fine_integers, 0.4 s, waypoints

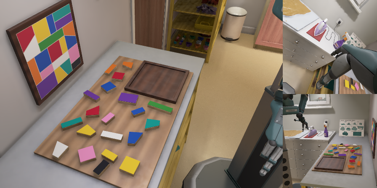R 277 169 242, 0 0 -100, 82 57 0, 72, tips 15 -12 123, 16 105 124, 6 44 74. Base. Camera 702 369 746, -27 -70 -66, -93 36 0
27712,16946,24156,-14612,-27775,-12,7183,1515,-1230,12299,1560,10532,12382,617,4375,7424,0,0,0

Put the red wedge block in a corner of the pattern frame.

27753,16867,24227,-14606,-27774,-30,7186,1500,-1198,12309,1589,10561,12424,603,4397,7439,8,-1,-2240
